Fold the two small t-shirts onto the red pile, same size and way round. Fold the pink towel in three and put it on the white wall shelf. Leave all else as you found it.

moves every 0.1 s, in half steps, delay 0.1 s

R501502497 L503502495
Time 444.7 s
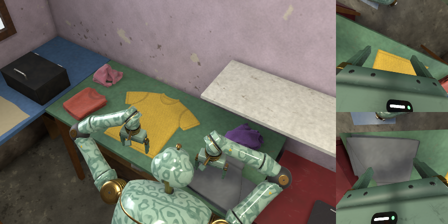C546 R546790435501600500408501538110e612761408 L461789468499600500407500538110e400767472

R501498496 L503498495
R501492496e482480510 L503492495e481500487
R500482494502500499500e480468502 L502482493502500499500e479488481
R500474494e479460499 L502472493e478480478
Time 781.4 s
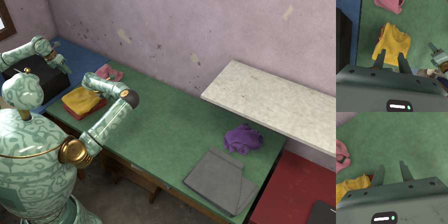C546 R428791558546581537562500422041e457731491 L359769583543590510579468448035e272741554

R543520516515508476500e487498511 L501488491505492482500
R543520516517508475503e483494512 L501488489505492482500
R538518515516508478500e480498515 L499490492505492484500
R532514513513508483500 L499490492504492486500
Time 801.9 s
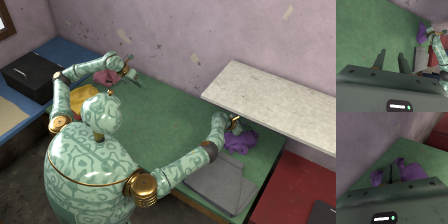C546 R607807517584551520523500403003e541758440 L465765551562578502560455434035e365748545

R429488521500488500500e502470499 L464500526501500497500
R428492523500486500500e499472503 L464498526501502496500
R426494526501486502500 L463498529
R427496528499486503500 L466498530501502497500
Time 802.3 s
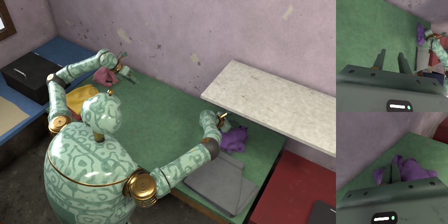C546 R591805522582550528532500405003e542751439 L457765557564577502559453434035e357750542

R427496528499484503500 L468498529501502496500
R425496528501484502500 L467500528
R427496528501484502500 L469500527501500496500
R428496530498484501500 L473498526501500496500
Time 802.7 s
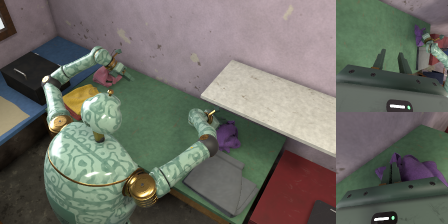C546 R575804528577551537543500410003e540748441 L450765563565576501557452433035e352751540

R429494534497484503500 L472498524501502496500
R428492536497484505500 L474500523
R426492539497482505500e478488522 L476498523501500497500
R429492540497482505500 L476498523501500496500
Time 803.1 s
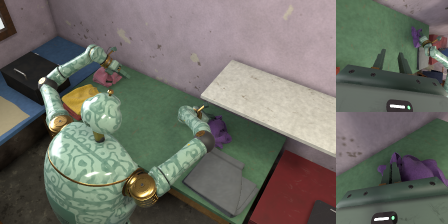C546 R558803536571554545554500416003e537746445 L444765569568574501555451432035e348752538

R429490540497482505500 L475500521501502496500
R429490540496482506500 L479500519501502497500
R433486539496482506500 L481498519501502497500
R434484536497482505500 L480498515503502495500
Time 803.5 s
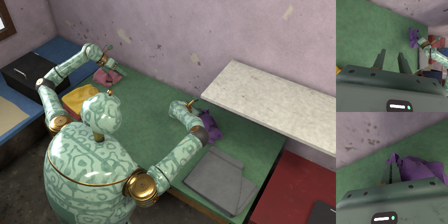C546 R543801545562558553565499424003e531745450 L439765574570572501552450431035e345753537

R436482531497482505500 L481498512
R440478528497484503500 L485498511501500496500
R442470527497486503500 L486500509
R440460528497486503500 L486500509499502496500
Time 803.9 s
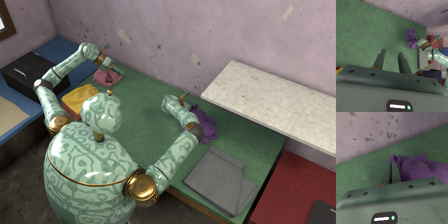C546 R529797552553561559574500433003e527744454 L435765577572569501550449430035e343753535

R442450527499486503500 L486498509
R443444527497486503500 L487498506501502496500
R449438523497486503500 L489498506501502496500
R450432520497486503500 L489498506501502497500
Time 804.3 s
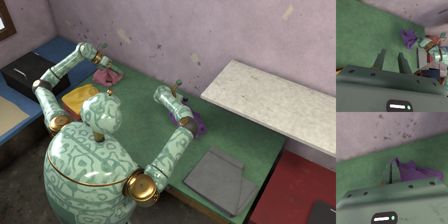C546 R516786558545564562581500441003e520739458 L432765579574567499548447430035e341753534

R456432519496486501500 L489498504501502497500
R461430517498488501500 L490500503499502496500
R468430512499488503500 L493500504499502496500
R475432508501490502500 L493498504
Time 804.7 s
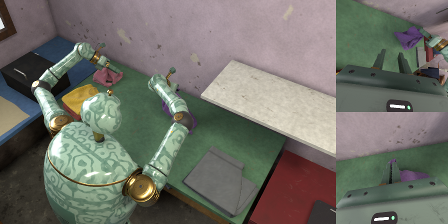C546 R506771562538566565586500450003e515733459 L430765580576565498545446429035e340754534

R480432504502492499500 L494498502501502497500
R482430502504494499500 L494498502
R480428498504496499500 L494498502499500498500
R481426494504496499500 L494498502499500498500
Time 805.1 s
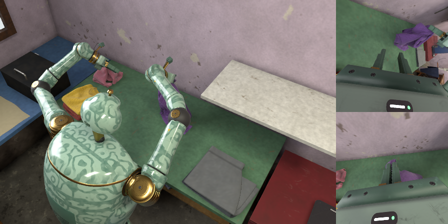C546 R502756563534565568589500455003e511727459 L429765581577564497544445429035e340754534

R482424491503494497500 L494498502
R484422488503494497500 L496498501499502498500
R487428487504496499500
R490438489504496499500 L497500499499500498500
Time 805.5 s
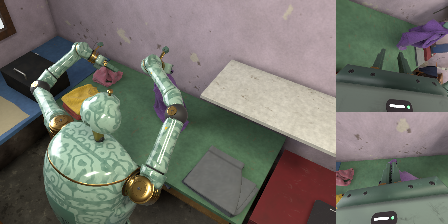C546 R498740561532563570591500458003e508719456 L428765582577563496542444429035e339754533

R494452489 L497498499501500497500
R496464493502498499500
R497482497 L500498500
hold
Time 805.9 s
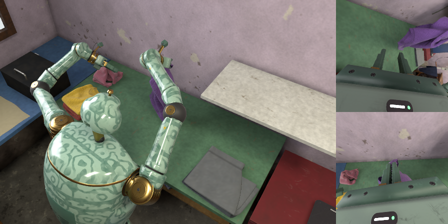C546 R497730559532562572592500460003e506714454 L428765582578562497541444428035e339754533

hold
R501498497
hold
hold
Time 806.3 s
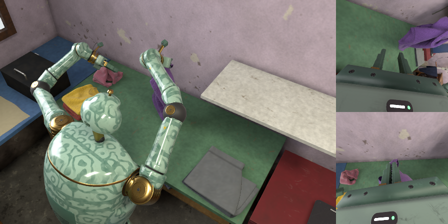C546 R497730559532562572592500460003e506714454 L428765582578562497541444428035e339754533

hold
L501498497
hold
hold
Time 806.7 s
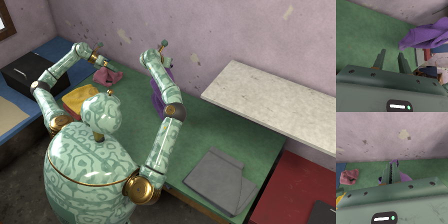C546 R497730559532562572592500460003e506714454 L428765582578562497541444428035e339754533

hold
hold
hold
hold
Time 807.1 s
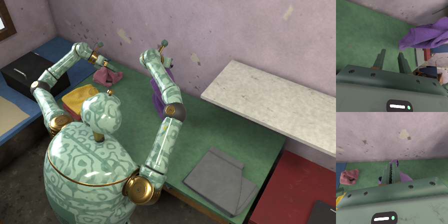C546 R497730559532562572592500460003e506714454 L428765582578562497541444428035e339754533

hold
hold
L515490493499506498500
L531482486500514494504
R501500497 L548472480501522491500
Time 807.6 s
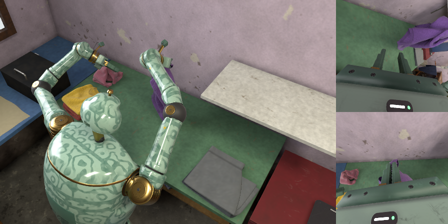C546 R497730559532562572592500460003e506714454 L430764581579561494538443427036e340754534

L562466476501528489500
L567462472501532489500e560492529
L567460472503532489504e564486528
L565460473503530489500
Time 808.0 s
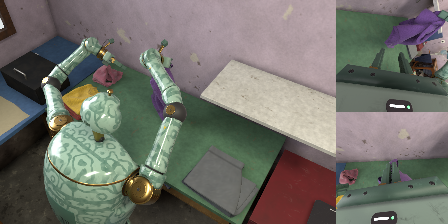C546 R497731559532562572592500460003e507714454 L444757576580555476517442421043e351753540

L565460473502530487500
L565460473502530487500
L565462473500530487504
L564462471500530487500
